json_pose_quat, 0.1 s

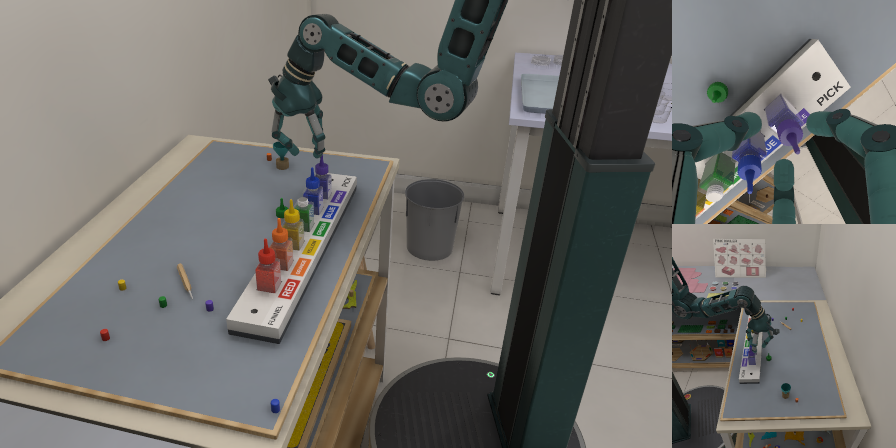R 399 -170 155, -18 -8 -98, -98 -4 18, 44, tips 0 -30 152, 26 15 153, -27 16 152. Base. Camera 350 1000 706, 0 -84 -54, -100 1 -1
{"arm": {"position": [0.399, -0.170, 0.155], "rotation": [0.092, 0.719, -0.688, -0.037], "gripper": 0.044, "thumb": [0.000, -0.030, 0.152], "index": [0.026, 0.015, 0.153], "middle": [-0.027, 0.016, 0.152]}, "base": [0.000, 0.000, 0.000]}

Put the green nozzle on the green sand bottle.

{"arm": {"position": [0.432, -0.172, 0.146], "rotation": [0.138, 0.838, -0.524, -0.062], "thumb": [0.000, -0.031, 0.152], "index": [0.026, 0.016, 0.153], "middle": [-0.026, 0.016, 0.152]}}
